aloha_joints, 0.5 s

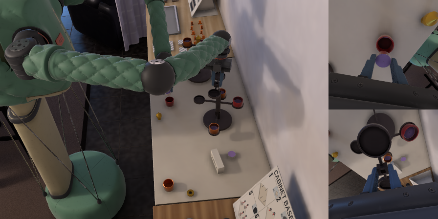R joints 98 28 -112 89 -87 86 -10, 860 -134 279, -10 -24 -97, 94 -35 -1, 24. L joints 80 34 -114 114 -112 67 12, 626 63 78, 0 0 -100, -97 -26 0, 36. Torso joints 849. Base. Camera 634 -1354 1397, -2 70 -72, 100 -6 -8
[1.404, 0.588, -1.989, 1.991, -1.963, 1.175, 0.211, 0.32, 1.704, 0.495, -1.950, 1.552, -1.511, 1.504, -0.180, 0.22, 0.849, 0.000, 0.000, 0.000]

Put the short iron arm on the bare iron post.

[1.405, 0.588, -1.989, 1.992, -1.965, 1.175, 0.212, 0.00, 1.691, 0.457, -1.949, 1.512, -1.530, 1.494, -0.241, 0.01, 0.849, 0.000, 0.000, 0.000]
